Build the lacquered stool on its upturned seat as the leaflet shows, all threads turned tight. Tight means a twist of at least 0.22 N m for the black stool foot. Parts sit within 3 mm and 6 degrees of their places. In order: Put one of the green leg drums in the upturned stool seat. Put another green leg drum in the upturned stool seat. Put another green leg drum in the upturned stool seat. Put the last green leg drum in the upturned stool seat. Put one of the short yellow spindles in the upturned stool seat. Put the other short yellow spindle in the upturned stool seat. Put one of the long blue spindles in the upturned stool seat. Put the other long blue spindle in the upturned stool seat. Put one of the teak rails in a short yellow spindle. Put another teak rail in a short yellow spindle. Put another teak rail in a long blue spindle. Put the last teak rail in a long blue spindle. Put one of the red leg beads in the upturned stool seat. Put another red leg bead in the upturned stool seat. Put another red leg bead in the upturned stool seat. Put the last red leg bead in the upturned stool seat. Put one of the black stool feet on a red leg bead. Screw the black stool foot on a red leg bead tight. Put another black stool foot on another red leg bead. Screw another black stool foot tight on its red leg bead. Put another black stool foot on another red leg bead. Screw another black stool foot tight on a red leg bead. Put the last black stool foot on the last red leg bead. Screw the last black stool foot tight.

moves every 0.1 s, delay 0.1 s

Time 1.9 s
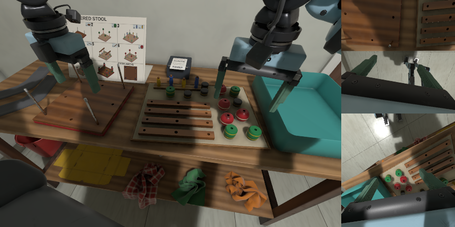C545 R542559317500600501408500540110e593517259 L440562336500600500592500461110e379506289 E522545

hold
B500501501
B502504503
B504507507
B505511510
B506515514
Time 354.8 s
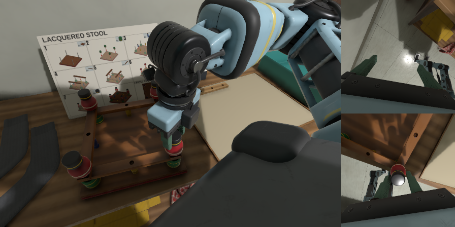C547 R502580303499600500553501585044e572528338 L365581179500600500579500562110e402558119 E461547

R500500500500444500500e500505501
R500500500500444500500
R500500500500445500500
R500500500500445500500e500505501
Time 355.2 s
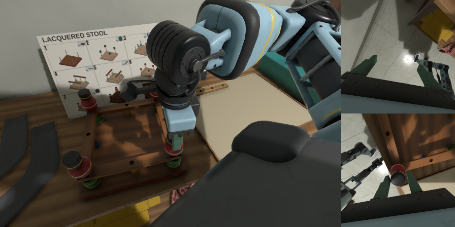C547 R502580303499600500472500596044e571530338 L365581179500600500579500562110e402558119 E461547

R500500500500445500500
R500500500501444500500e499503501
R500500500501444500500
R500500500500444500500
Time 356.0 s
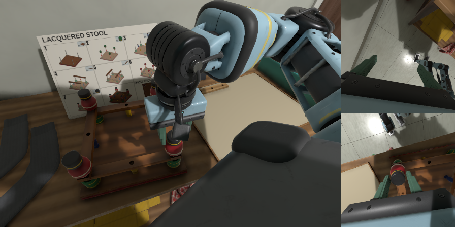C547 R502580303499600500411499453044e571535339 L365581179500600500579500562110e402558120 E461547

R500500500501445500500e500503501
R500500500501445500500
R500500500500449500500
R500500500500469500500
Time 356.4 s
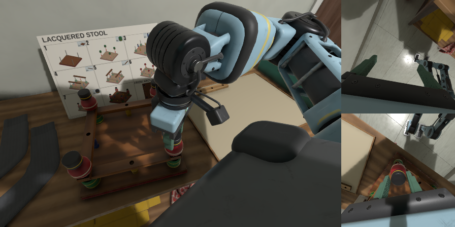C547 R502580303499600500465500406044e570537339 L365581179500600500579500562110e402558120 E461547

R500500500500489500500
R500500500500498500500
R500500500500500500460
R500500500500500500460
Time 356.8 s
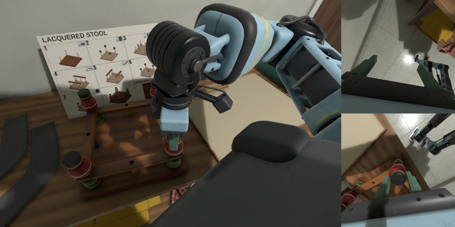C547 R502580303499600500493500400044e570538339 L365581179500600500579500562110e402558120 E461547

R500500500500500500460
R500500501500500500490
R500500501500504500490
R500500500500523500490e500494499
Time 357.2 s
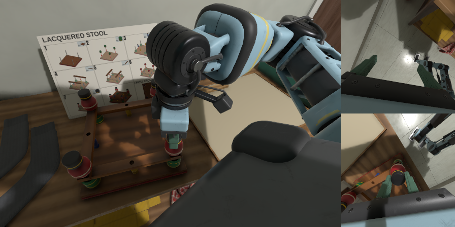C547 R502580303499600500492500400035e570538340 L365581179500600500579500562110e402558120 E461547

R500500500500544500500
R500500500500554500500
R500500500500555500500e501496500
R500500500499555500500
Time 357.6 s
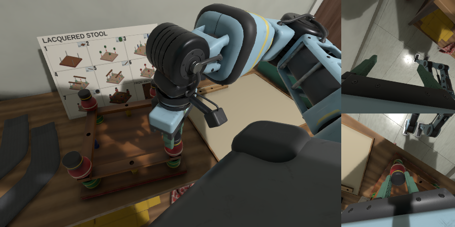C547 R502580303499600500434500425035e570536339 L365581179500600500579500562110e402558120 E461547

R500500500499556500500e502493499
R500500500499556500500
R500500500500555500500
R500500500500556500500e501495500
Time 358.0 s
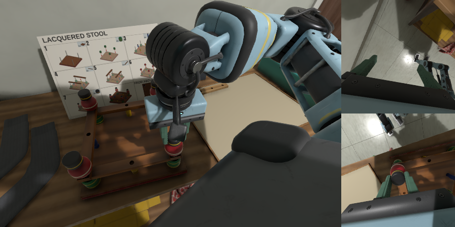C547 R502580303499600500401499488035e571534339 L365581179500600500579500562110e402558120 E461547

R500500500500556500500
R500500500500556500500
R500500500500556500500e501494499
R499500500499556500500
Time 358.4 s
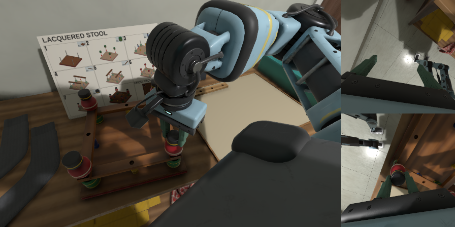C547 R502580303499600500432499573035e571531339 L365581179500600500579500562110e402558120 E461547

R499500500499555500500
R499500500499556500500e501495499
R499500500500556500500
R499500500500556500500
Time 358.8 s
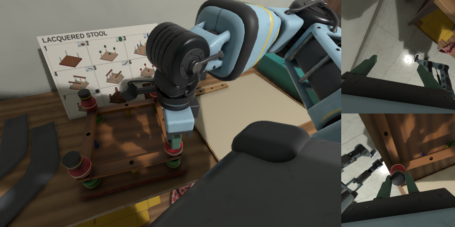C547 R502580303499600500497500600035e571530338 L365581179500600500579500562110e402558120 E461547

R499499500499556500500e502494499
R499499500499556500500
R499499500500556500500
R500500500500556500500e502494499
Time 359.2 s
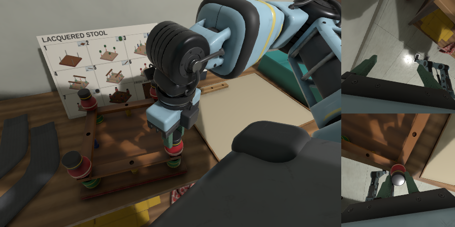C547 R502580303499600500572501569035e572528338 L365581179500600500579500562110e402557119 E461547

R500500500500552500500
R500500500500534500500
hold
hold
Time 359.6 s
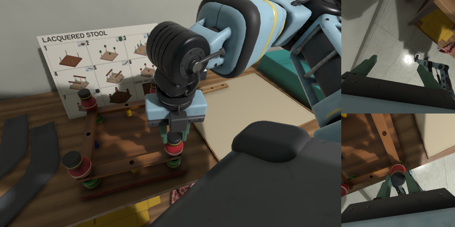C547 R502580303499600500600501508035e572526338 L365581179500600500579500562110e402558120 E461547

hold
R500500500500501500515
hold
hold
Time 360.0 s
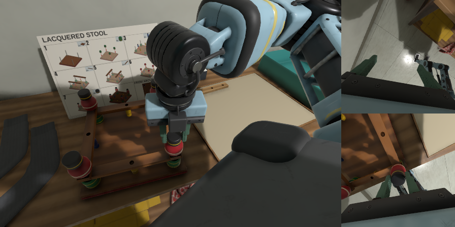C547 R502580303499600500600501507044e572526338 L365581179500600500579500562110e402558120 E461547

hold
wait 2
R500490500
R500478500500500500535
R502467500e504482495
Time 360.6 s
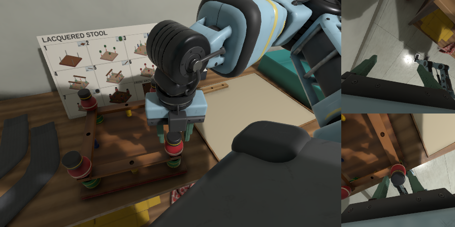C547 R502579303499600500600501506050e572525337 L365581179500600500579500562110e402558119 E461547

R506460502
R516461507
R527468511
R537480515
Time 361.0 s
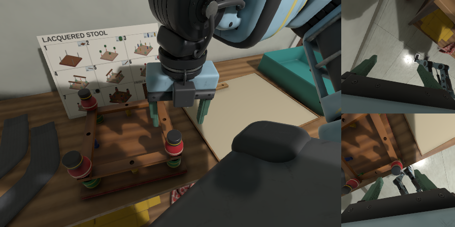C547 R507561305499600500600501507085e581519334 L365581179500600500579500562110e403558120 E461547

R543489517
R543495518
R541496517
R535497514
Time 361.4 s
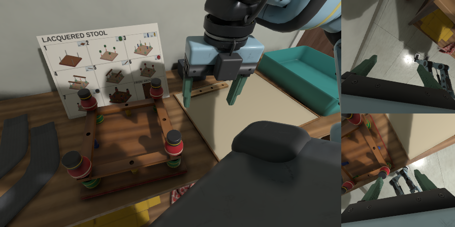C547 R523556311498600500600502507085e595524329 L365581179500600500579500562110e402558119 E461547

R528497512
R520498508
R513499506
R506500503
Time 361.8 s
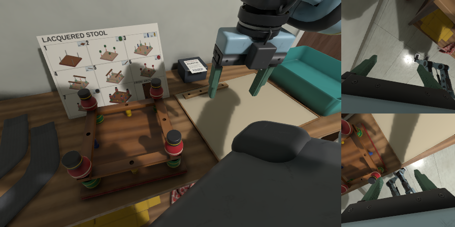C547 R535555316498600500600502507085e607530323 L365581179500600500579500562110e402558120 E461547

R502500501
hold
hold
hold
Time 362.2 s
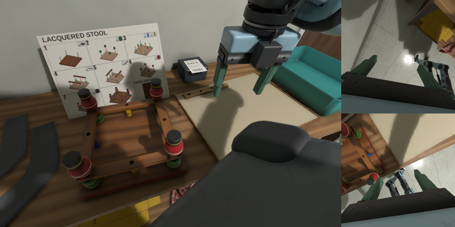C547 R537555317499600500600501507085e609531322 L365581179500600500579500562110e402558119 E461547

hold
hold
hold
hold
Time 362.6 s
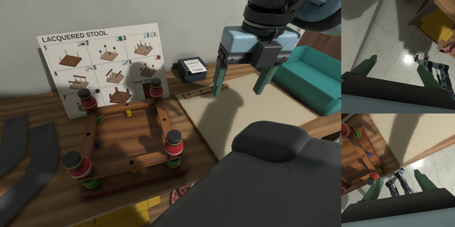C547 R537555317499600500600501507085e609531322 L365581179500600500579500562110e402558120 E461547

hold
hold
hold
hold
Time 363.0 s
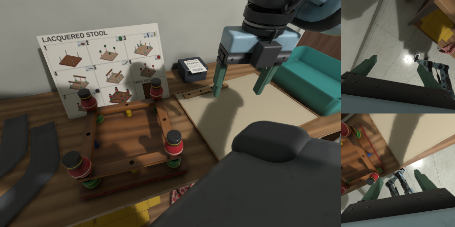C547 R537555317499600500600501507085e609531322 L365581179500600500579500562110e402557120 E461547

done
